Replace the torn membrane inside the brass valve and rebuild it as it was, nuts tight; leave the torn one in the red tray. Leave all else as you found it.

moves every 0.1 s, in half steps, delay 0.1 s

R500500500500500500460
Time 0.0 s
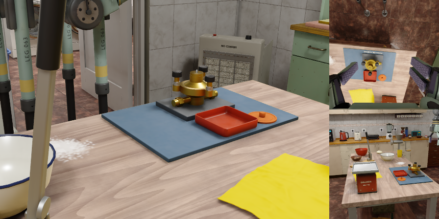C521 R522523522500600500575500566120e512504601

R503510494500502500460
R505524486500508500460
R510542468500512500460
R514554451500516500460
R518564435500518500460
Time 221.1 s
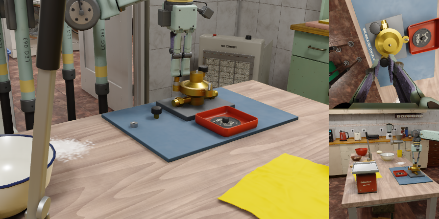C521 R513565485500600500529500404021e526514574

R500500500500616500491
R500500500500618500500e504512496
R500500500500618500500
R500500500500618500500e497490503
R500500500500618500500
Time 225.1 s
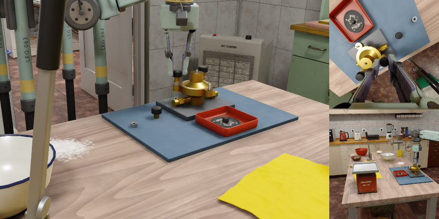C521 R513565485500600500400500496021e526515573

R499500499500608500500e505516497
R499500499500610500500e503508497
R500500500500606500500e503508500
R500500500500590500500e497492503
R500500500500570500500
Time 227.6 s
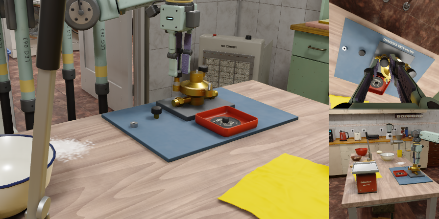C521 R513565485500600499550500586027e528521572

R497468495500494500500
R489472488500484500500
R479482473500474500500
R467490456500464500500
R456502441500460500500
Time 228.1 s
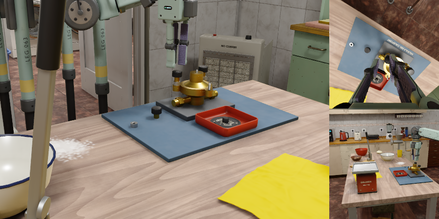C521 R510559481500600499538501592027e527516569

R448514435501460501500
R445526429500460500500
R447538431500460500500
R448548435500458500500
R451556437499458501500
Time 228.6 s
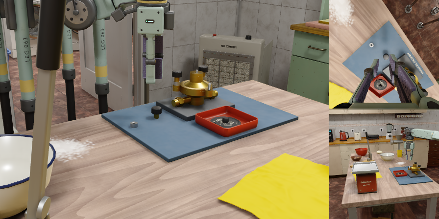C521 R497565463500600501503499600027e525511551

R459558447497458500500
R473556465499460499500
R485552481499462499500
R494542492497468500500
R499528499499478501500
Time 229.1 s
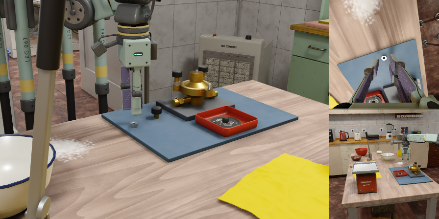C521 R489579453500600500468500595027e523514537

R501514501
hold
R500500500
hold
R500502500
R500508500
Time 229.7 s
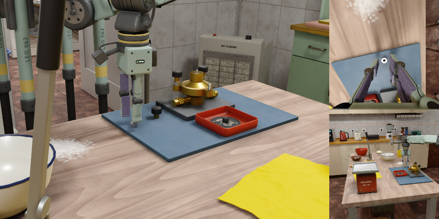C521 R489582453500600500461500592027e523515537

R500514500e500498500
R500518500
R501516501
R500512500
R500506500500500500483
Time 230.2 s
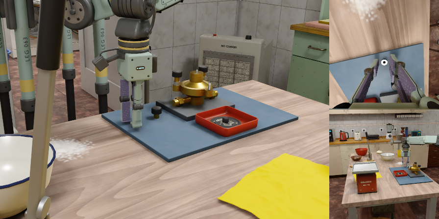C521 R489585453500600500461500592027e523515537

hold
R500502500
hold
hold
R500500500
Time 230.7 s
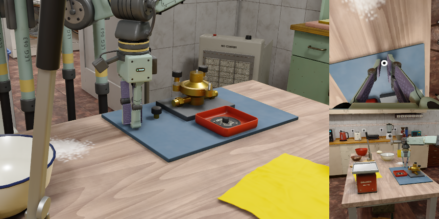C521 R489586453500600500461500592014e523516537

R500494500
R500486500
R500476500
R500466500
R507460504500494500500e499490510
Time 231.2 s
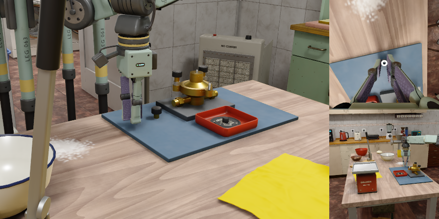C521 R489582453500600500462500592014e523514537

R519456509500484500500e505500518
R536454519500474500500e510506531
R560452532500466500500
R580452542500460500500
R592454547500458500500
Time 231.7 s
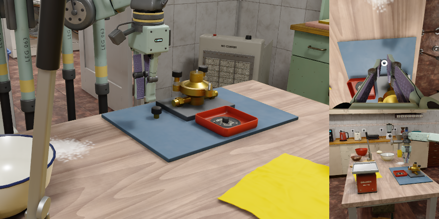C521 R498571459500600499444500583014e524513544

R596460549501458499500
R598468550501460499500
R592476547500460500500
R587484546500458500500
R570494536500462500500
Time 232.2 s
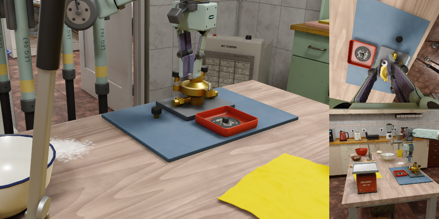C521 R523562471500600499417500556014e525509561

R550500526501468499500
R528504514501466499500e505510510
R512502505501454499500e507518504
R503502500500432500500e501504501
R499500499500410500500
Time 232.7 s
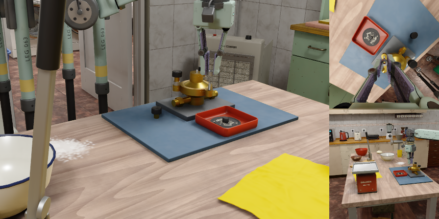C521 R532562476500600500403500522014e525510566

R500498500500394500500e500500500
R500500500500388500500
R500502500499396501500e503506500
R499498501500416500500e503508500
R499500501500444500500
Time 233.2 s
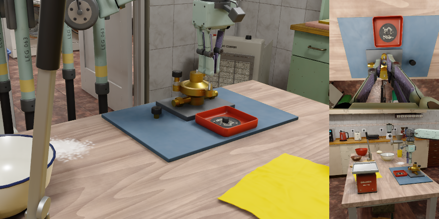C521 R532562476500600499422500437014e525509566

R500500500500474500500
hold
hold
R501500499
R501504499
R500512500
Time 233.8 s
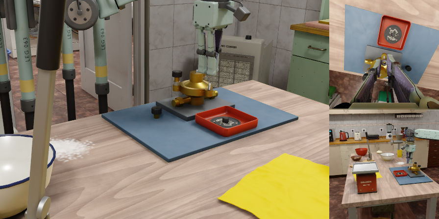C521 R532562476500600500435500424014e525510566

R499522501
R500528500
R500532500
R499532499
R500526500
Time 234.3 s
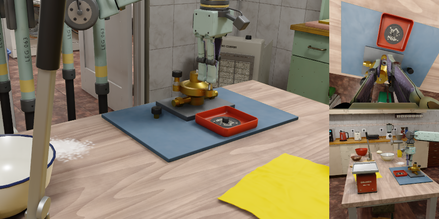C521 R532567476500600500435500424014e526512566

R500518500
hold
R500502500
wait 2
R500502500501500501510
hold
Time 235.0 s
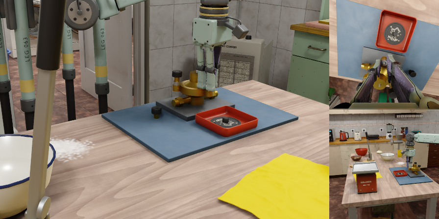C521 R532571476500600500434500424014e526514567

R500502500500500500500
hold
hold
hold
R500490500
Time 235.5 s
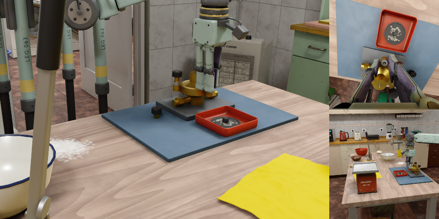C521 R532571476500600500434500424024e526514566

R500472500
R500454500
R500444500
R494446497500494500509
R487456496500484500500
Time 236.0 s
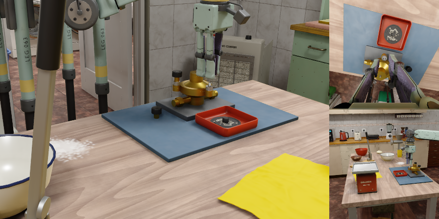C521 R532563476500600500434500425024e525511566

R473470492500474500500
R457482488500466500500e499498486
R444492485500460500500e506512481
R435504482501458501500
R432518480501460501500
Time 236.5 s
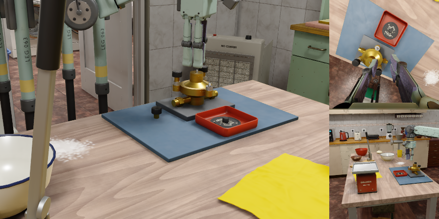C521 R522556473500600500458500409033e524508563

R430530480500458500500e503508476
R432540482500458500500e510526474
R438550482499458501500e508524473
R450556484499460501500
R466560491500460500500
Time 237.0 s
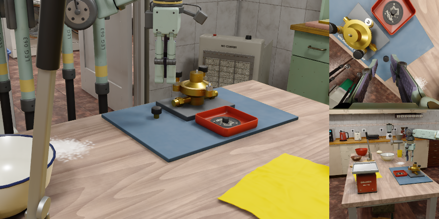C521 R506564469500600500490500401033e525510557

R480556495500462500500
R491548498499468501500
R499532499499478501500
R500516500
hold
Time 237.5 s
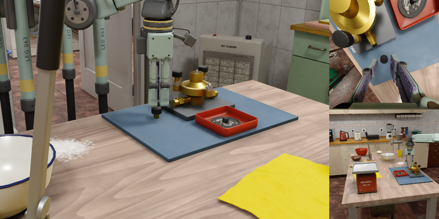C521 R501577467500600500521500402033e525512554

R500500500500500500500
hold
R500502500
R500508500
R500516500
R500522500
R499518501
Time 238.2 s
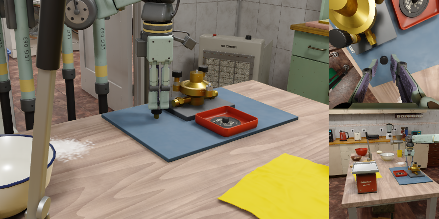C521 R501579467500600500521500402033e526513554

R500512500
R500508500500500500484
hold
R500502500
hold
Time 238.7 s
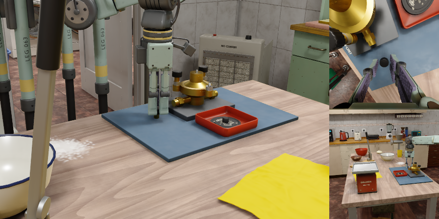C521 R501582467500600500521500402027e526514554

hold
hold
R500494500
R500486500
R500472500
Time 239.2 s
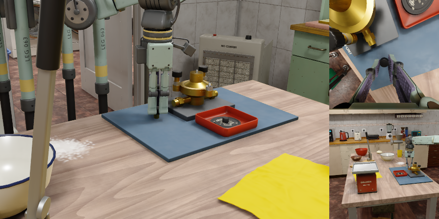C521 R501582467500600500521500402021e526514554

R500456500e497494503
R506444503500494500500e502506504
R517438505500486500500e502504507
R537438509500476500500
R558440517501468501500
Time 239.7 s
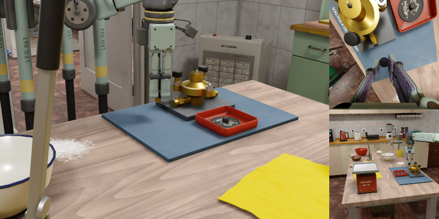C521 R502571468500600499525499403021e526513555

R573454523501464501500
R583470524501462499500
R586484524501462499500
R582496523501462499500
R568504520500464500500
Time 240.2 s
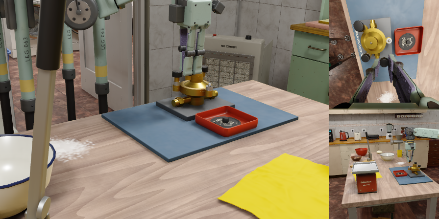C521 R521560473500600500554500416021e524508563

R547508513499470499500
R526508507499480499500
R511504502
hold
hold
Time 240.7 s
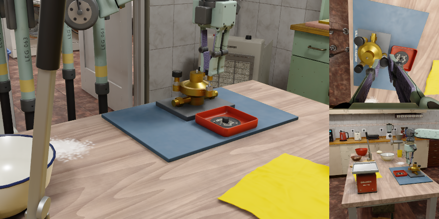C521 R532562476500600500571500430021e524508566

hold
R497506500
R497510500
R499514499
R500516500
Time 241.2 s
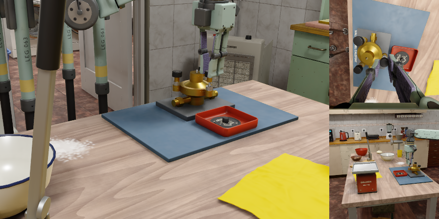C521 R531563476500600500571500429021e524509566

R500512500
R500506500
hold
R500504500500504500500
R500504500500524500500e505514497
R500504500500548500500
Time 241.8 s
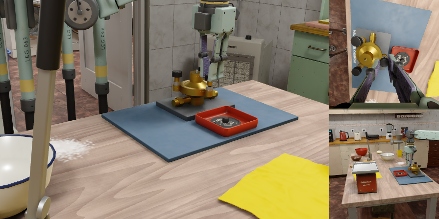C521 R532565476500600500570500429021e525510566

R500504500500578500500
R499504499500598500500
R499504499500606500500
R499504499500610500500
R500504500500612500500
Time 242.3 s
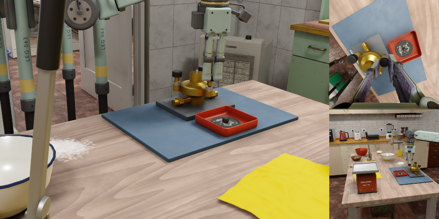C521 R532565476500600500510500401021e527515566

R499504499500610500500
R499504499500608500500
R499504499500610500500e504516498
R499504499500610500500e500500500
R499504499500610500500
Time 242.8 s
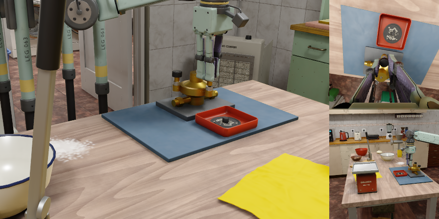C521 R532565476500600500424500435021e528521565

R499504499500592500500
R499504499500570500500
R499504499500540500500
hold
hold
